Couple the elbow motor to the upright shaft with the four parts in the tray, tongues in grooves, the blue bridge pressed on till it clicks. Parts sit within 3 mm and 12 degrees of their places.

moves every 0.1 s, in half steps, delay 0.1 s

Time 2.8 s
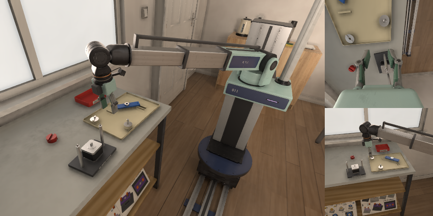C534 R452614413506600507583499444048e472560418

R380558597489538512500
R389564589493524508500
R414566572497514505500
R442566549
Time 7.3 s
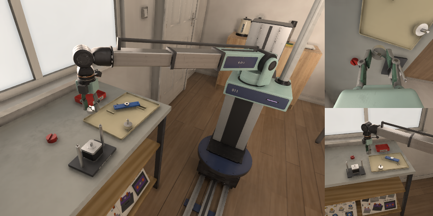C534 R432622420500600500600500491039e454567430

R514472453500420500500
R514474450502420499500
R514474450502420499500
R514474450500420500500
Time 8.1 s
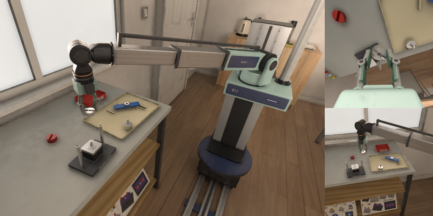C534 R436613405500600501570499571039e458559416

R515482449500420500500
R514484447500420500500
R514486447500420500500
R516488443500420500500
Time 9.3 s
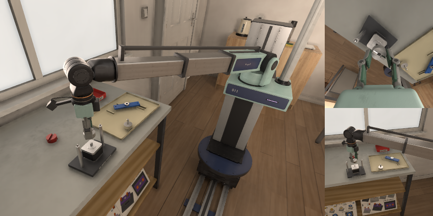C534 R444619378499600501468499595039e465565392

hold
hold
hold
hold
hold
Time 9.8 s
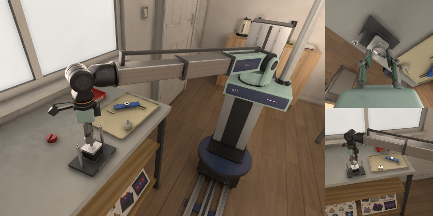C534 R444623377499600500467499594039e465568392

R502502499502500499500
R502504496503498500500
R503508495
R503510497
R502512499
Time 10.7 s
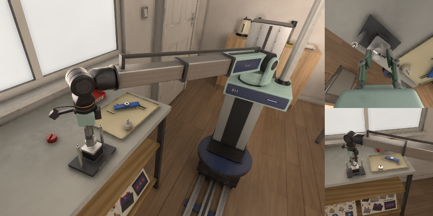C534 R445626377499600501466498594039e466570390

R500512500
R500512500
R500514500
R500514500
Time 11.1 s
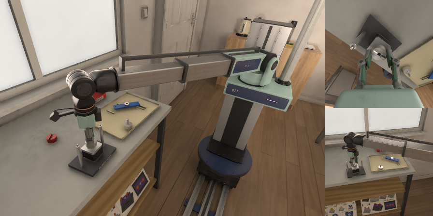C534 R445628377499600501466498594039e466572390

R500514500
R500510500
hold
R500504500
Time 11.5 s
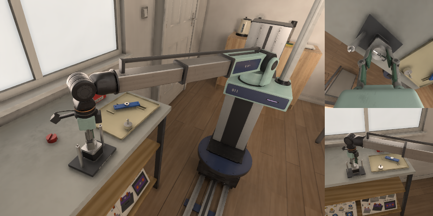C534 R445629377499600501466498594039e466574390

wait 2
R500502500
R500502500502500499515
R500500500502500499509
hold
R500500500500500500500
hold
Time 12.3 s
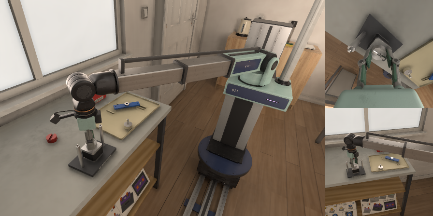C534 R445629377499600502466498594039e465574390

hold
hold
hold
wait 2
R498476501
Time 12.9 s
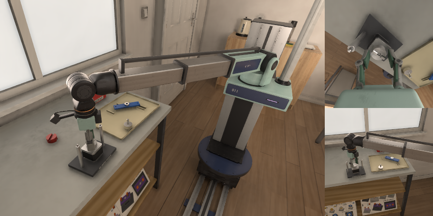C534 R445629377499600502466498594048e465574390

R492452506500500503506
R467438519496502514500
R438442535490504526500
R418464545486508543500
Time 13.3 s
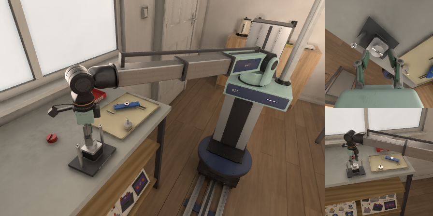C534 R442623378495600501467498594054e465569391

R412486548480510555500
R414506546479512563500
R416516545480512568500
R416522545480512570500
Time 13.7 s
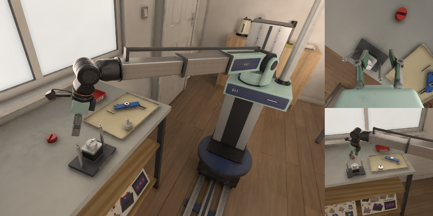C534 R428621386468594492472499596054e467568402

R417524544481510572500
R416530545482510571500
R414536543484510569500
R416548539487508557500
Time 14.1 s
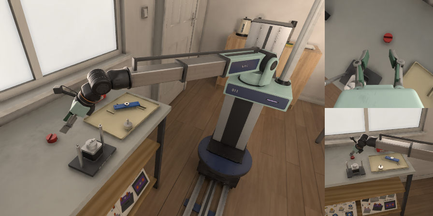C534 R415624393435575487479499598054e473580412

R420556534490504542500
R434558523
R452554513
R471536505
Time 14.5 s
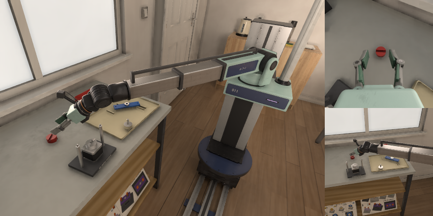C534 R403633398420559485481500598054e471597418

hold
hold
hold
hold
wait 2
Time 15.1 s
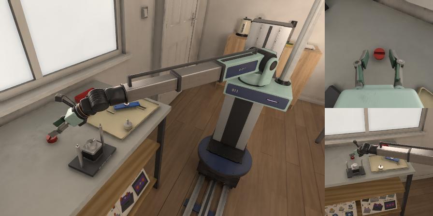C534 R400636398420558485481500598054e468601419

R490512498501502502500
R479526496
R472542494
R473552496
R483550498
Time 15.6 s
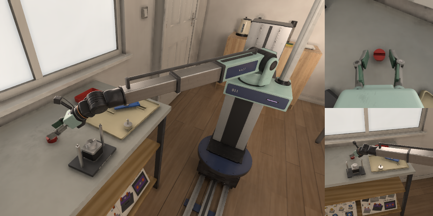C534 R398639398419557486482500598054e466604418

R492542499
R497526500
hold
R500506500
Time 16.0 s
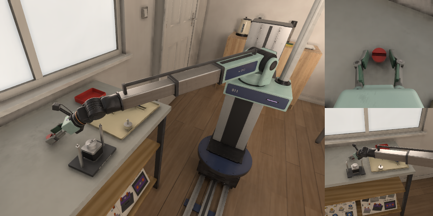C534 R396646397419557486482499598054e463610417

hold
hold
R500500500500500500460
R500500500500500500460
R500500500500500500460
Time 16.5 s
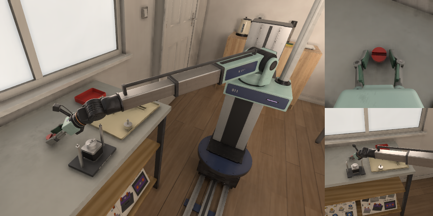C534 R396647397419557486482499598054e463611417

R500500500500500500460
R500500500500500500461
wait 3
R500472500500500503500
R500442500498500510500
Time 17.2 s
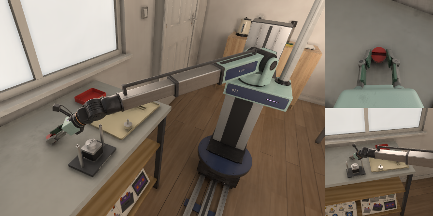C534 R396647397419557486482499598039e463611417

R502410499496498527500
R507394497495494545500
R517398492494484556500
R527408486491472559500
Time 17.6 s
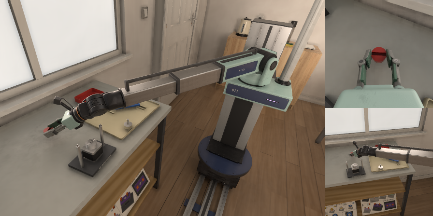C534 R396636397414548484482499598039e467606418

R544422478484456554500
R557430472480444545500
R572442468476434537500
R582452467477432532500
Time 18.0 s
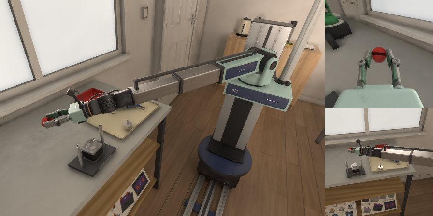C534 R401622395408519465464498593039e475608426

R582466467488430523500
R580478469498430514500
R574490471514432502500
R571500473527434491500
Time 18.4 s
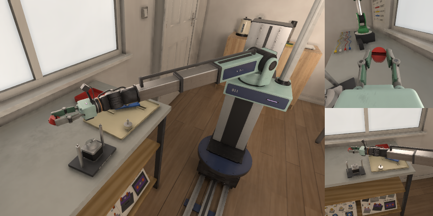C534 R413615389425503434434498575039e478610438

R570508475539440481500
R568512479547446472500
R569512478555454466500
R575514478559464465500
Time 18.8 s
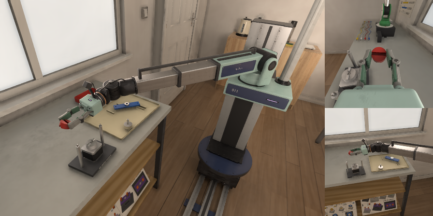C534 R424615385452519414412493548039e475602443

R587518474556472468500
R595522472548482474500
R582532475532488482500
R560534482
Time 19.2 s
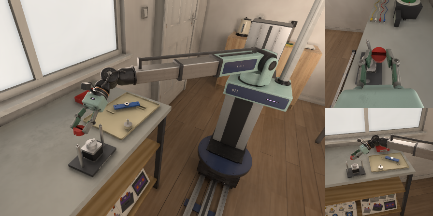C534 R437618381473551418405498530039e475588438

R534530488
hold
hold
hold
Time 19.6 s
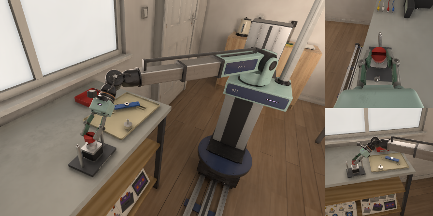C534 R445622378477558421404499527039e480589434

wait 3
R500502500
R498506501501500502500
R498510501
R498512501
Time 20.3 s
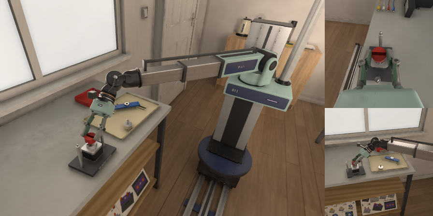C534 R445623378477558422404499527039e480589434

R500512500
R500512500
R500512500
R500512500
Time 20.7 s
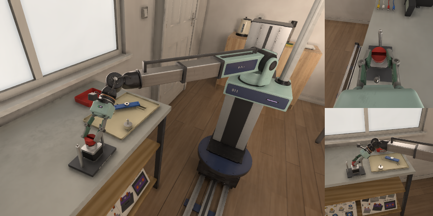C534 R445625378477558422404499527039e480591434

R500510500
hold
R500504500
hold
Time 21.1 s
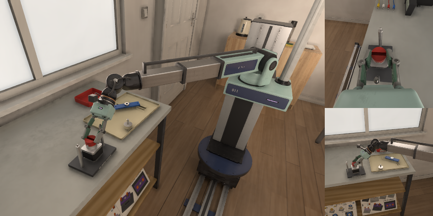C534 R445626378477558422404499527039e480592434

hold
R500502500
R500500500502502499514
R500500500502502499509
hold
R500500500500500500500
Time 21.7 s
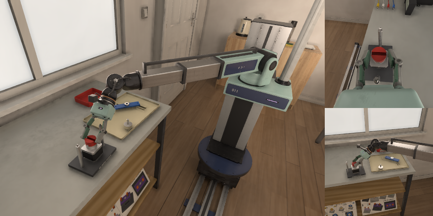C534 R445626378477558422404499528049e481592434

hold
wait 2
R504480515
R512460531500500500506
R526442558501504502500
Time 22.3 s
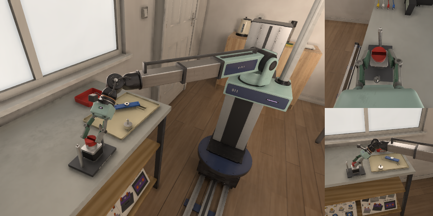C534 R445625379477558422404499528049e481592434

R541438583503510500500
R557448603502524499500
R570464616503534497500
R580484621503544497500
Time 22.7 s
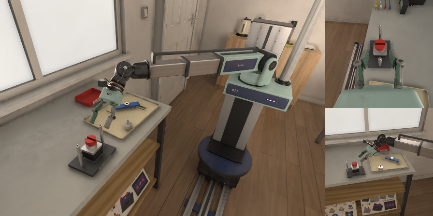C534 R452616392471559424406499535055e488584444

R585496624503548497500
R588510625505550496500
R589518623505550496500
R590526620505548496500
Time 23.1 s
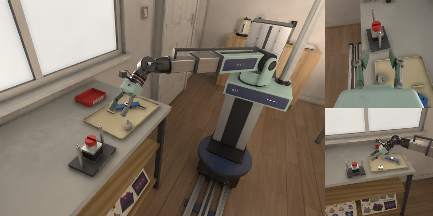C534 R465616411454561435418500557055e511582457

R587532617503544497500
R577542605503532497500
R564550589502520499500
R539554558
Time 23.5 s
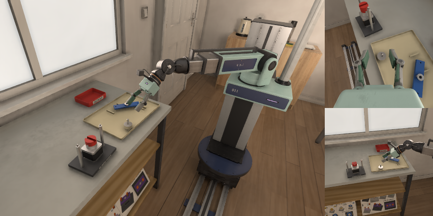C534 R478621429442562447433500574055e532585468

R519552533
R504536512
R500522503
R500508500
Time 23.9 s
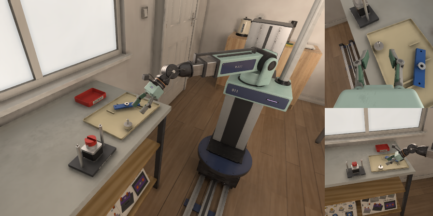C534 R482628435441563449435500576055e538591473

hold
hold
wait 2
R488510489
R477520478
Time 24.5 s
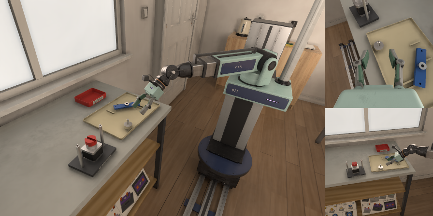C534 R482629435441563449435500576055e538592473

R460536463499500498500
R451546455
R452554456
R457556463
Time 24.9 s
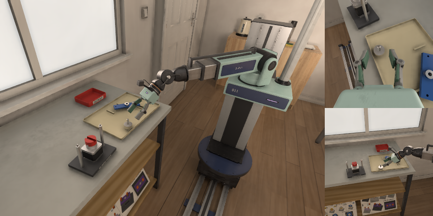C534 R476634430441563449435500576054e533595469

R473554476
R486544486
R496530495
hold
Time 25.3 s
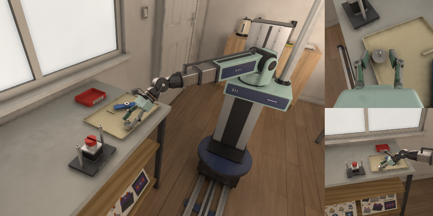C534 R471642425441563449435501576055e527603465

hold
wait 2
R500500500500500500460
R500500500500500500460
R500500500500500500460
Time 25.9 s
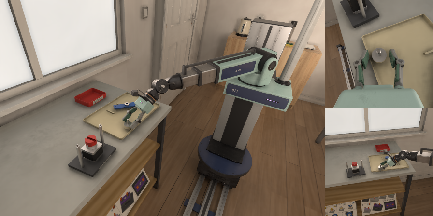C534 R471644426441563449435500576055e527604465

hold
R500500500500500500461
hold
hold
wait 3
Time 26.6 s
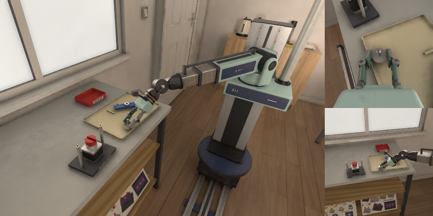C534 R471644426441563449435500576039e527604465

R500474500
R499444498500498500500
R497406493500492500500
R492382486500482500500
R479368468500466500500
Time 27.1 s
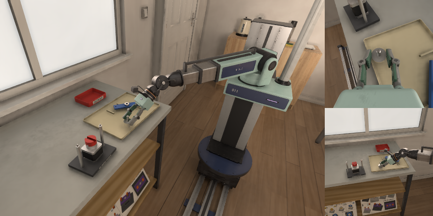C534 R471637425442563448434500575039e527599465

R467368447500452500500
R450384422498442501500
R436404402498438501500
R424428387498436501500
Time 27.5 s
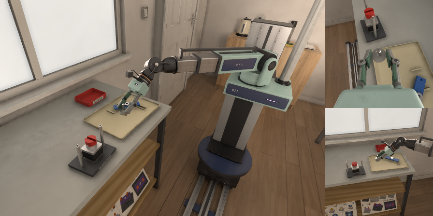C534 R467617418454564438419500559039e516582463

R419450378498436501500
R419474370497440500500
R423494369497446500500
R435520378497460500500
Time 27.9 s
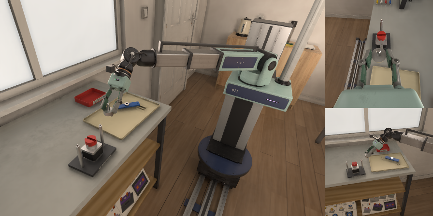C534 R455608400478563426404500529039e491574452

R449540392500474500500
R469552417
R482550443
R492534468
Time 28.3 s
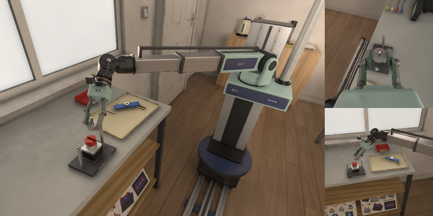C534 R446612382492563423401500511039e473578437

hold
hold
hold
hold
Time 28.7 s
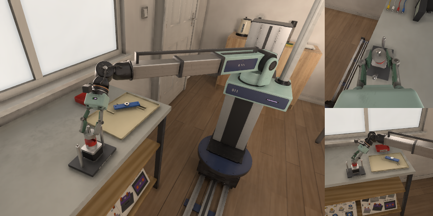C534 R445617378492563423401500510039e472581433

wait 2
R500502500
R498506501
R498510501
R498512501
R498512501
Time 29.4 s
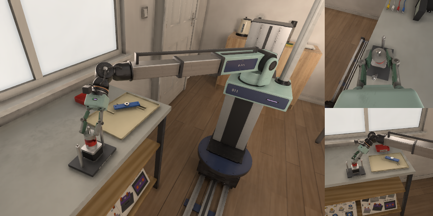C534 R445618378492563423401500510039e472582433

R500512500
R500512500
R500512500
R500510500
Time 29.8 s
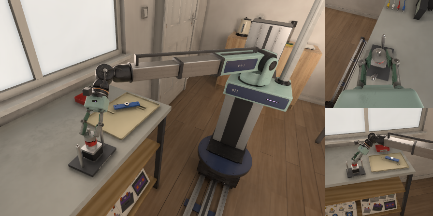C534 R445620378492563423401500510039e472584433

hold
hold
R500502500499500498500
R500500500499500498515
R500500500500500500509
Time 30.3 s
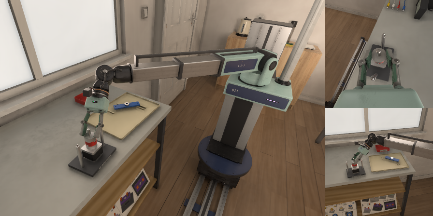C534 R445620378492563422401501510039e472585433

hold
hold
hold
hold
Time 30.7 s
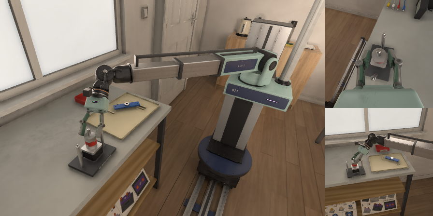C534 R445620378492563422401500510048e472585433

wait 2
R503480516
R505460535500502500492
R513442567500504500500
R520440595500510500500
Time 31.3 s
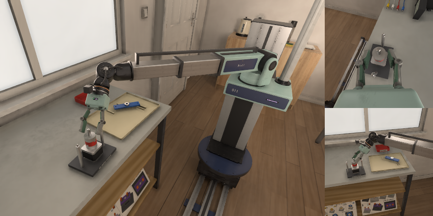C534 R445617381492563423401500511046e472583435

R527454620500520500500
R534472637500530500500
R540490645500542500500
R541504649500548500500
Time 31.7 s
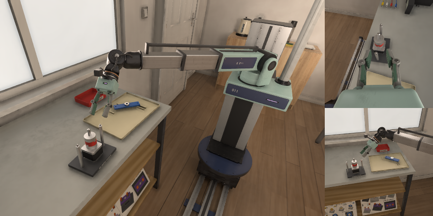C534 R449610400483563424402500522040e480576449

R542516648500552500500
R542522648502554499500
R542528648503556500500
R542528648503556500500
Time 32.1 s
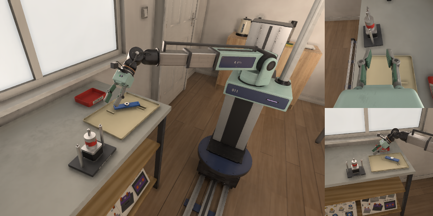C534 R456612423463563432412501548040e498577468

R542530648503556500500
R541530649500554500500
R542536648500548500500
R540540645500540500500
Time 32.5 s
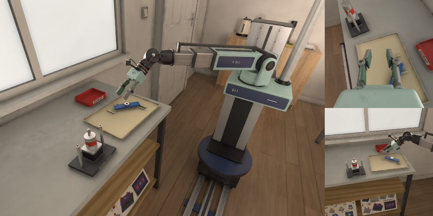C534 R462617446445563446430500572040e516581482

R533550630503528500500
R525556611503518500500
R512558575
R501554543
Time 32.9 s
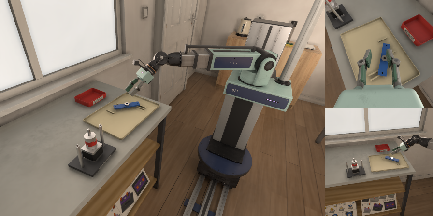C534 R467625467437563455442500581040e527587495

R497538518
hold
hold
hold
